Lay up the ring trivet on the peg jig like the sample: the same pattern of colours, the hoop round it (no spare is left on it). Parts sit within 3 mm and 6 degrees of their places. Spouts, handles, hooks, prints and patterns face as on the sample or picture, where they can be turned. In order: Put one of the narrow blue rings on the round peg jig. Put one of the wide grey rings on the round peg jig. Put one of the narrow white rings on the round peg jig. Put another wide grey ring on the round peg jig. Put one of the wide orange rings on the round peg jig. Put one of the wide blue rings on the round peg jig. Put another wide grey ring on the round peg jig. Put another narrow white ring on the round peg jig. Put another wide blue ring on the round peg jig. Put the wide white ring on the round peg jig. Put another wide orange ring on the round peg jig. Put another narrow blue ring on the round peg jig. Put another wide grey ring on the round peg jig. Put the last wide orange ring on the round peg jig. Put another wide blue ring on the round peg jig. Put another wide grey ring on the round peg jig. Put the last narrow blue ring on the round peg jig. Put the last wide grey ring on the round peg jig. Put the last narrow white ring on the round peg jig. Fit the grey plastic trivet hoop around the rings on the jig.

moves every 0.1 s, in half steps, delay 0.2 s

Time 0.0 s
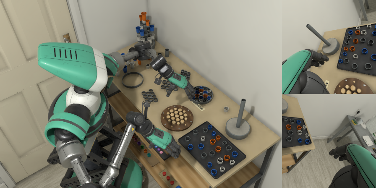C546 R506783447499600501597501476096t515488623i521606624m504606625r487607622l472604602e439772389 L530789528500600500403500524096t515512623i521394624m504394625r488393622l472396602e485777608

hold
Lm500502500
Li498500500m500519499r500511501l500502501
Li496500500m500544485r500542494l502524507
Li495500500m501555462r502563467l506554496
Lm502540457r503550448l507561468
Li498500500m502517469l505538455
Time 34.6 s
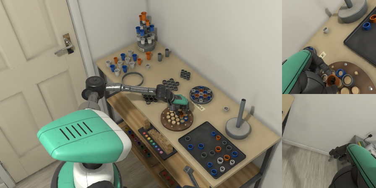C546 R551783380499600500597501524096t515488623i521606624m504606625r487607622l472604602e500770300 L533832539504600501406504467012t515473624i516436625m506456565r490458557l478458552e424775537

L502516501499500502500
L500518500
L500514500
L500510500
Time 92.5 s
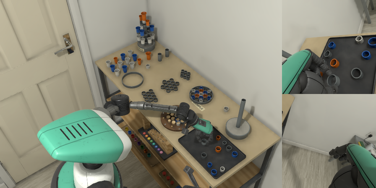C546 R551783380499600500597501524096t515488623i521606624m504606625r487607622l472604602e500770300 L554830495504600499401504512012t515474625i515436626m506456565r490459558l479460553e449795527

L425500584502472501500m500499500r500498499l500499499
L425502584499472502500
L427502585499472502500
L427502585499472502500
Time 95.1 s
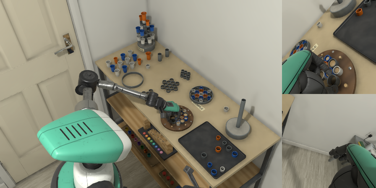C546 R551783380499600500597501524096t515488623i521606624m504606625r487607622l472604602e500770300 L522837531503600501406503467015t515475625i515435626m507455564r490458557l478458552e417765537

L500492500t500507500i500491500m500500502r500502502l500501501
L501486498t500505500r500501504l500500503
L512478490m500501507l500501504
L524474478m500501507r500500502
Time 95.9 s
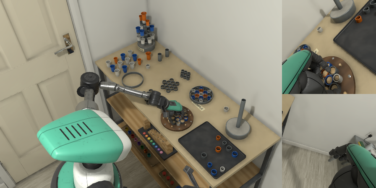C546 R551783379499600500597501524096t515488623i521606624m504606625r487607622l472604602e500770300 L529832526503600501406503467026t515482625i515425626m507456573r490459562l478460556e424777536

L585498426501500498500r500500502
L585498426r500500502
L585498428
L583498427r500501501
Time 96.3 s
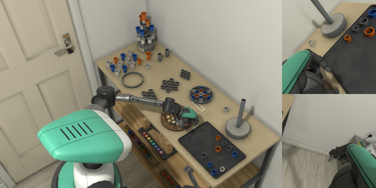C546 R551783380499600500597501524096t515488623i521606624m504606625r487607622l472604602e500771301 L546832511503600501406503467026t515482625i515425626m507456574r490459565l479461559e444793529

L583498427
L582502429
L574510436
L562518446e560502451
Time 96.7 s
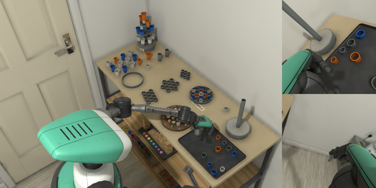C546 R551783380499600500597501524096t515488623i521606624m504606625r487607622l472604602e500771301 L563832496503600501406503467026t515482625i515425626m507456574r490460566l479461559e463799517

L541524467
L521524484
L504516496
L500506500
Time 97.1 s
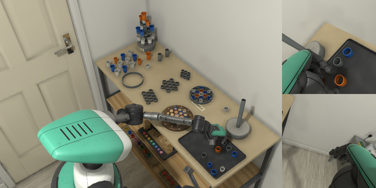C546 R551783379499600500597501524096t515488623i521606624m504606625r487607622l472604602e500770300 L575836487503600501406503467026t515482625i515425626m507456574r490460566l479461559e472800510

hold
L499500502
hold
hold
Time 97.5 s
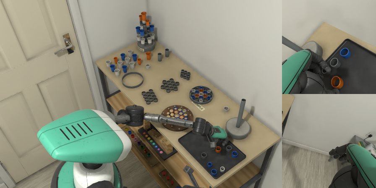C546 R551783379499600500597501524096t515488623i521606624m504606625r487607622l472604602e500770300 L575837486503600501406503467026t515482625i515425626m507456574r490460566l479461559e472801510

L500512500t501494500i500507500
L498524499
L499526497t500494499i500507499
L501514498t500494499i500508499
L500506500t500495500
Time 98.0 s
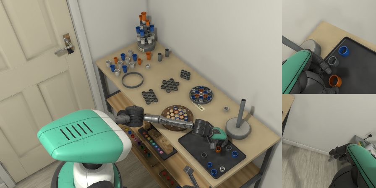C546 R551783380499600500597501524096t515488623i521606624m504606625r487607622l472604602e500770300 L575841486503600501406503467017t515476625i515432626m507456574r490460566l479461559e471802509

hold
Lt500498499i500502499
L500500500t500494498i501506498m500500497r500500497l500499498
Ll501500497
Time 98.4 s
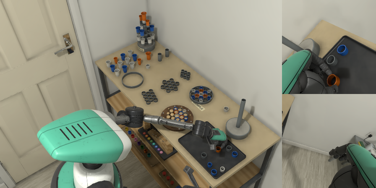C546 R551783379499600500597501524096t515488623i521606624m504606625r487607622l472604602e500770300 L575842486503600501406503467013t515474624i515435625m507456574r490460566l479461559e471802509

L500498500t500493499i501507499m500500497r500500497l501500497
L500488500m500500497r500500497l501500497
L500476500m500500497r500500497
L497462501m500500497r500500497l500500498
L492454507
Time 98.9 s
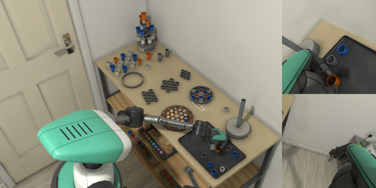C546 R551783380499600500597501524096t515488623i521606624m504606625r487607622l472604602e500770300 L575840486503600501406503467012t515473624i515436626m507456569r490460561l479461555e471802509

L471454528m500500497r500499498l500499498
L450462547
L434478566
L427492571m500499499r499499499l500499499e423484560
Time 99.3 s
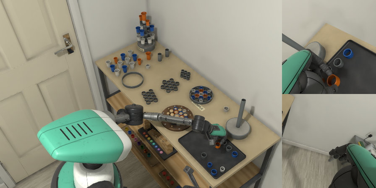C546 R551783379499600500597501524096t515488623i521606624m504606625r487607622l472604602e500770300 L571832490504600501406504467012t515473624i515436626m507456566r491460559l479460553e467799515

L424500574e415478559
L424500574e411472554
L424500574
L421502575
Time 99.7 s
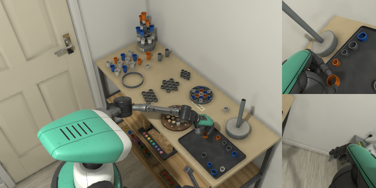C546 R551783380499600500597501524096t515488623i521606624m504606625r487607622l472604602e500770300 L556830504504600501406504467013t515473624i515436626m507455565r490459558l479459552e450795526

L423500576
L424502574
L424502574
L424502572
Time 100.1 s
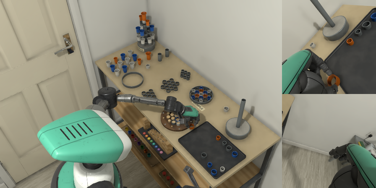C546 R551783380499600500597501524096t515488623i521606624m504606625r487607622l472604602e500770300 L541830520504600501406504467013t515473624i515436626m507455565r490459558l479459552e431784535

L432504567499498502500
L443506557
L457512541
L474512525500500500500
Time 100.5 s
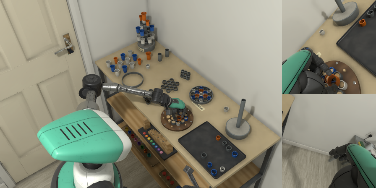C546 R551783380499600500597501524096t515488623i521606624m504606625r487607622l472604602e500770300 L526830533504600501406504467013t515473624i515436626m507455565r490459558l479459552e417765537

L488508512
hold
hold
L500500500
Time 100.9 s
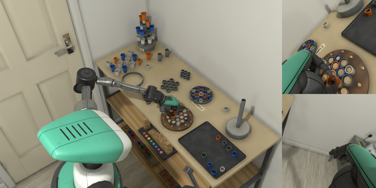C546 R551783380499600500597501524096t515488623i521606624m504606625r487607622l472604602e500771300 L521832538504600501406504467013t515473624i515436626m507455565r490459558l479459552e415760536

hold
L500500500
L500502500
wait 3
L501508498501500498500
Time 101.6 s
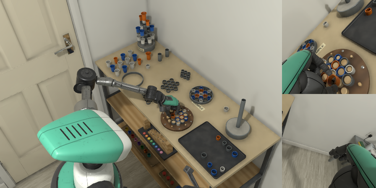C546 R551783380499600500597501524096t515488623i521606624m504606625r487607622l472604602e500771301 L521832538504600501406504467013t515473624i515436626m507455565r490459558l479459552e415761537

L501516498
L501518498499500497500
L500514500
L500508500
L500504500
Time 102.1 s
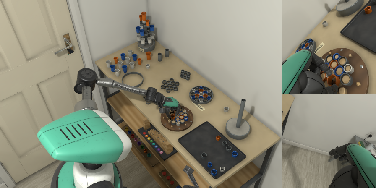C546 R551783380499600500597501524096t515488623i521606624m504606625r487607622l472604602e500771300 L522835538505600501406505467013t515473624i515436626m507455565r490459558l479459552e416762537

L500502500
hold
hold
L500500500t501495499i501505499r500499500
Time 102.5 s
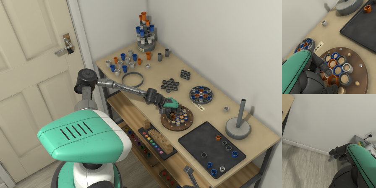C546 R551783379499600500597501524096t515488623i521606624m504606625r487607622l472604602e500770300 L522836538505600501406505467013t515473624i515436626m507455565r490459558l479459552e416762537

L500502500t500498500i500502500
Lt500501500i500499500r500501500
Lt500501500i500499500r500501500
Lt500502500i500498500
Lt500502500i500497500
L500496500t500505500i500492500m500500501r500500501l500500501
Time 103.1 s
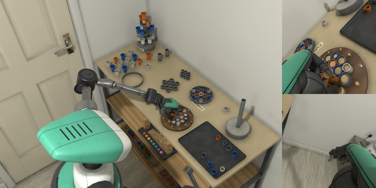C546 R551783379499600500597501524096t515488623i521606624m504606625r487607622l472604602e500770300 L522837538505600501406505467015t515475625i515435626m507455565r490459558l479459552e416762537

L503488499t500507500i500488500m500501505r500500503
L513478491t500504500i500491500m499500506r500501504l500502505
L527474477i500497500m499500506
L548480457m500500505r500500502l500500503
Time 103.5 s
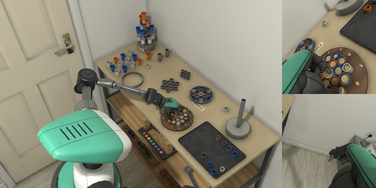C546 R551783380499600500597501524096t515488623i521606624m504606625r487607622l472604602e500771301 L522835538505600501406505467025t515481625i515426626m507456568r490459560l478459553e416763537

L569488442502500501500m500501503r500500502l501500502
L582494433r500500502e578610487
L586496429m500500501r500500502l500500502
L588496425r500500502l500500502
